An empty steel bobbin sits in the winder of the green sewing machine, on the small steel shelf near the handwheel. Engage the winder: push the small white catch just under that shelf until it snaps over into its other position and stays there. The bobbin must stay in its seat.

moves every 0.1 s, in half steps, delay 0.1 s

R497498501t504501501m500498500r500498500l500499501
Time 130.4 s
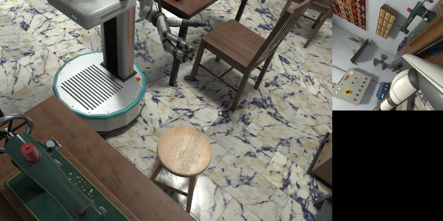C553 R550650455593486466467509406137t521485675i530648677m506649678r482650673l460647646e476563521

Rt498504500m500487501r500488502l498491505
Rt495518503m499487501r498487503l496489506
Rt492529504m498489502r495487502l497489505
Rt495530503m499487500r495487502l497489505
Rt500531500m501487500r496487501l498489504
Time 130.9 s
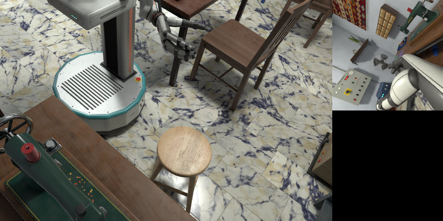C553 R550650455593486466467509406107t515512679i530648677m504633680r478632676l456633653e476562522

Rt504531498m501487499r499487501l498488504
Rt505530496m501488499r501487500l498488503
Rt505529493m501488498r501488500l499488503
Rt506528491m501488498r502488499l499488502
Rt506527489m500488498r502488499l500488502
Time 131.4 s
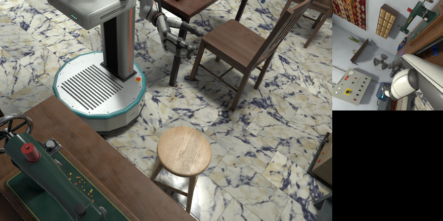C553 R550650455593486466467509406049t522559672i530648677m506611677r478611676l453613659e476562522

Rt506526487m500488497r502488498l501488501
Rt506524485m500488497r501488498l502489501
Rt505523483m500489496r501488497l503489500
Rt505521481m500489496r501488497l504490500
Rt505519480m500489496r502489496l504490499
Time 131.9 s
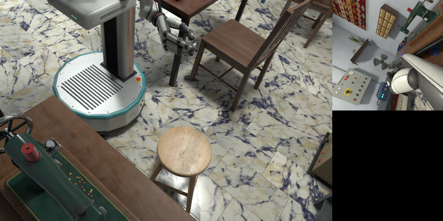C553 R550650455593486466467509406001t531599648i530648677m506592672r480592672l456594660e476562522

R496498499t505516482m501489495r502489496l504490499
R494496498t503512487m501490495r502489496l504490498
Rt502509492m500490494r501489495l504490498
R497498501t501506496m500490494r501489495l504490498
Rt501504494m500491494r501490494l504490497
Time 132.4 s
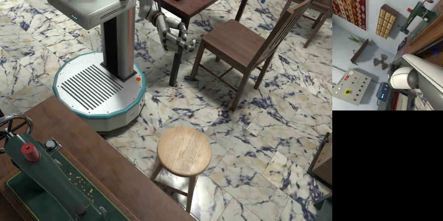C553 R550650455593486466467509406000t538615633i530650676m506575663r483574665l464579657e476562521

R496500499t503500497m501491493r502490494l504490497
R485502489501504504500t505497502m500491493r502490494l507491497
R472506476502508511500t505497503m500492493r501491493l509492496
R458510463503510516500t505497503m500492493r501491493l509494497
R444512452504514520500t505496503m502492492r501491493l509497498
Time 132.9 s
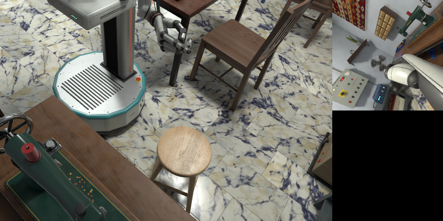C553 R545652450592493461462507408000t545611635i530649677m507562652r485558654l464566654e473560520

R437516443504518525500t506495504m500493492r502492493l509497497
R432518439506520527500t507495504m500493492r501492492l509499498
R431520437506520527500t507495504m500493492r501492492l509499498
R431520435505520529500t507495504m500494492r501493492l510497497
R434522438506518527500t506497502m500494491r501493492l509497497
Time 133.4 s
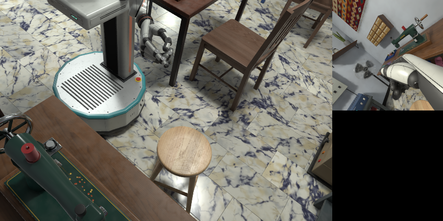C553 R526659432583518447446499416000t555604642i530649677m508550639r487544642l464566654e464555515

R434522438504520527500t501505496m500494491r501493491l510496497
R434522438504520527500t499508492m500495491r501494491l509496497
R435524436506520527500t493508493m500495491r500496493l506497497
R435524436506520527500t490505496m500497493r500498495
R437524437503520528500t490503498m500499494r500499495l505498498
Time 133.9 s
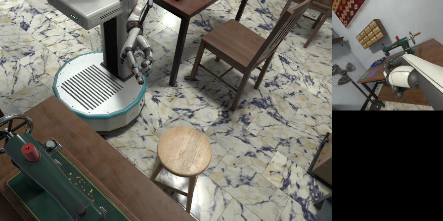C553 R508667414565540435434487426000t551612635i530649677m508542625r488537630l469559650e458555509

R437526437505522529500t493502498l505498497
R439526437505522529500t495502497m500501496r500500496
R440528440505520529500t496502497m500501496r500500496l505498498
R440528440505520529500t497502497r500500496l505497497
R444528441503522528500t498502497m500501496r500500496l505497497
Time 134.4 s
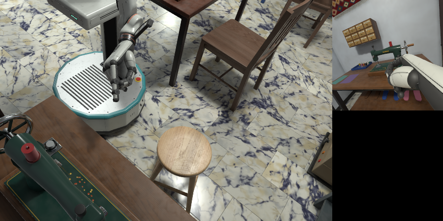C553 R489676395539558428427471437000t542615633i530649677m508543618r488536623l469556647e457560501

R450528443503522528500t498502497r500500496l505498498
R451528444505522529500m500501497r500501496l505498497
R456528449505520529500m500501497r500501497l505498497
R459528452502520530500m500501497r500501497l505499498
R463528454502522530500m500502497r500501496l505498497
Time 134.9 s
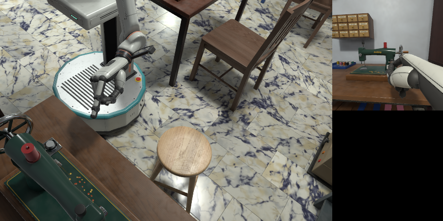C553 R475684380508567427427453450000t541615632i529649677m508545613r488537617l469553644e460571490

R468528458503520528500m500502497
R473526461503520528500m500502497r500501496
R479524468502518526500m500502497r500501496l504500498
R486520474503516522500m500502497
R489514482502512518500m500502497r500501496l504501498
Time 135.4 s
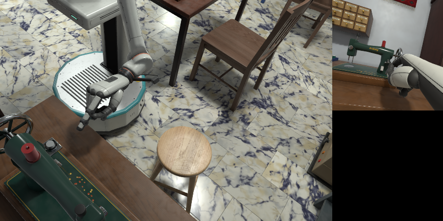C553 R466692370478569431433438460000t541615632i529649677m508548607r488539610l473549640e465587482

R494510487502508513500m500502496r500501497l504501498
R496506492499506510500r500501497
R497504497498504506500m500501497r500501497l504501498
R498502499r500502497l504501498
Rr500502497l504501498
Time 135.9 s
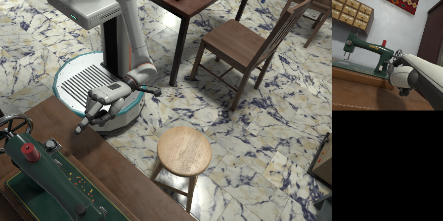C553 R464694367469567433436433463000t541615632i529649677m508550603r488541605l474547636e466594480

R499496502500500500500r500502497l504501498
Rr499502497l504501498
R499500497r499502497l504501498
R494512485r499502497l504501498
R489524471r500502497l504501498
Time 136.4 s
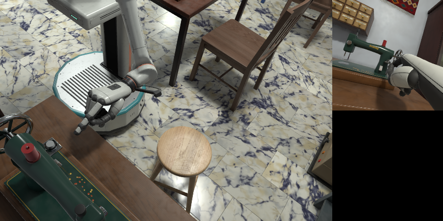C553 R464695366469567433436433463000t541615632i529649677m508550602r487544599l476546633e466595479

R483534456r500502497l504501498
R480536447r500502497l504501498
R476534446l503501498
R475528449l503501498
R477518461l503501498
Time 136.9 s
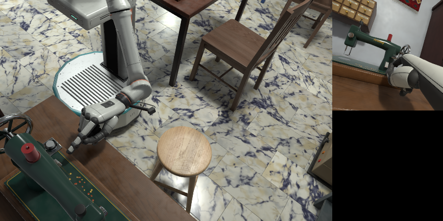C553 R458704352468567433436433463000t541615632i529649677m508550602r487547595l477546630e462610472

R482510471l504500497
R487504481
R490502486l504500497
R493500489
R492500491i503501500
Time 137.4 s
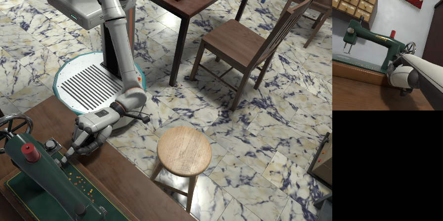C553 R455706346468567433436432463000t541615632i528648677m508550602r487547594l477545628e460615470

R493498496i504501500l504501497
R496498499t499502497i505502499
R503496509i506504499
R514490526503498499500i506504499l504500497
R526476549t499501497i501497501l505500496
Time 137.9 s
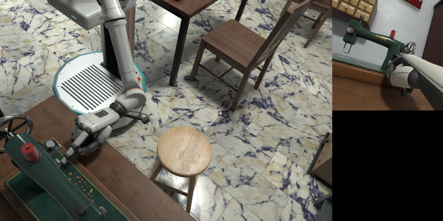C553 R456706348469567432436432463000t540615631i534652676m508550602r487547594l476545627e461613471

R531464563i497498501
R531448570i496498501
R533436572l505500496
R530430569t500503495
R524434561t500503496
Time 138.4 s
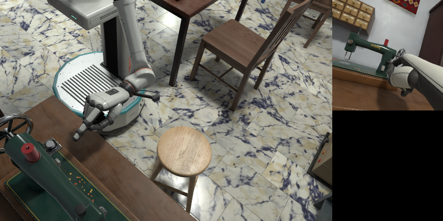C553 R465692366470567432436433462000t540615631i530650677m508550602r487547593l476545625e466593480

R518444548t500503496
R513456536l505500496
R506478519
hold
hold
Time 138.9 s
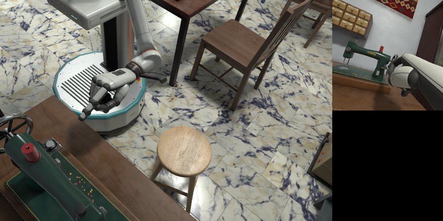C553 R468683374469567433436433462000t540615630i530650676m508550602r487547593l476544624e467584486

Rl506500496
hold
hold
R499496504
R501496504
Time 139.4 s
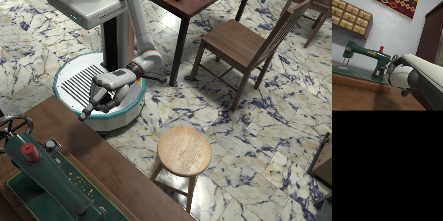C553 R468683374469567433436433462000t540615630i530650676m508550602r487547593l476544624e467584486

hold
hold
Rt499498501i500494502m500500505r500499507l503502500
Rt489446539i500463502m499531561r497526561l484541529
Rt482405546i500469501m498557571r494568578l481570532
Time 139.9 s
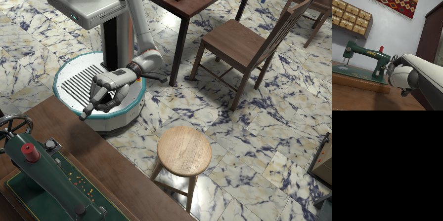C553 R468683374469567433436433462000t538605641i530637680m508551621r486546613l470551634e467584486

Rt485413535i500487498m498563556r496576560l490568523
Rt492446511i500510499m499555519r498556519l502551500
Rt497468501i500516500m500527504r500531502
Rt499473500i500517500m500521501r500522500l503516495
Rt500479500i500515500m500520500r500516499l501514494
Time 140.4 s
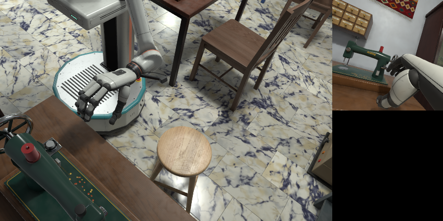C553 R468683374469567433436433462108t522504677i530635678m506629678r482635673l460633653e467584486

Rt500486500m500518500r500514499l500512495
Rt500491499m500513500r500508500l499509495
Rt499492498i500504499r500506500l499506497
Rm500502500l500503499
Rt500497499
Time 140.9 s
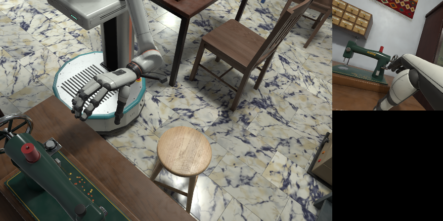C553 R468683374469567433436433462137t521485675i530648677m506649678r482650673l460647646e467584486

Rl501500500
Rl500502499
hold
hold
hold
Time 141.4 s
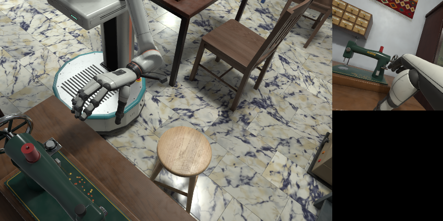C553 R468683374469567433436433462137t522484675i530649677m506649678r482650673l460647646e467584486

hold
hold
hold
hold
hold
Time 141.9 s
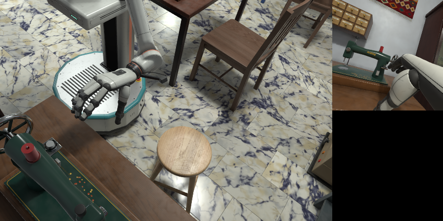C553 R468683374469567433436433462137t522484675i530649677m506649678r482650673l460647646e467584486

hold
hold
hold
